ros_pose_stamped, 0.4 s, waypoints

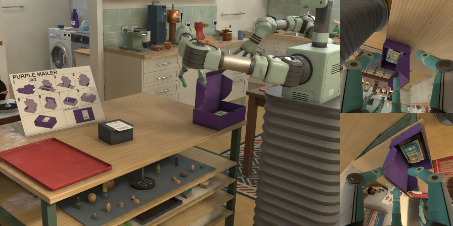R 500 -137 1173, 39 27 -88, -50 86 4, 60, tips 0 -38 147, 33 19 146, -32 19 146. L 504 200 1144, -3 -36 -93, 67 68 -29, 85, tips 0 57 147, 40 -23 147, -41 -24 147. Base. Camera -669 1713 1587, 63 -71 -30, -74 -67 3
right_pose: {position: {x: 0.4995, y: -0.1371, z: 1.1728}, orientation: {x: -0.247, y: 0.938, z: 0.082, w: 0.230}}
right_gripper: {position: 0.0599}
right_thumb: {thumb_x: 0.0000, thumb_y: -0.0384, thumb_z: 0.1467}
right_index: {index_x: 0.0325, index_y: 0.0189, index_z: 0.1463}
right_middle: {middle_x: -0.0325, middle_y: 0.0193, middle_z: 0.1462}
left_pose: {position: {x: 0.5044, y: 0.2004, z: 1.1443}, orientation: {x: 0.357, y: 0.916, z: -0.177, w: 0.052}}
left_gripper: {position: 0.0847}
left_thumb: {thumb_x: 0.0000, thumb_y: 0.0572, thumb_z: 0.1468}
left_index: {index_x: 0.0404, index_y: -0.0234, index_z: 0.1466}
left_middle: {middle_x: -0.0409, middle_y: -0.0237, middle_z: 0.1468}
base: {forward: 0.0000, left: 0.0000, turn_left: 0.000}

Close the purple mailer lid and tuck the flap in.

right_pose: {position: {x: 0.5225, y: -0.1858, z: 1.1549}, orientation: {x: -0.247, y: 0.945, z: 0.142, w: 0.158}}
right_gripper: {position: 0.0607}
right_thumb: {thumb_x: 0.0000, thumb_y: -0.0379, thumb_z: 0.1464}
right_index: {index_x: 0.0335, index_y: 0.0189, index_z: 0.1463}
right_middle: {middle_x: -0.0328, middle_y: 0.0196, middle_z: 0.1462}
left_pose: {position: {x: 0.5413, y: 0.1810, z: 1.1346}, orientation: {x: 0.311, y: 0.927, z: -0.203, w: 0.044}}
left_gripper: {position: 0.0633}
left_thumb: {thumb_x: 0.0000, thumb_y: 0.0405, thumb_z: 0.1468}
left_index: {index_x: 0.0334, index_y: -0.0197, index_z: 0.1466}
left_middle: {middle_x: -0.0329, middle_y: -0.0189, middle_z: 0.1468}
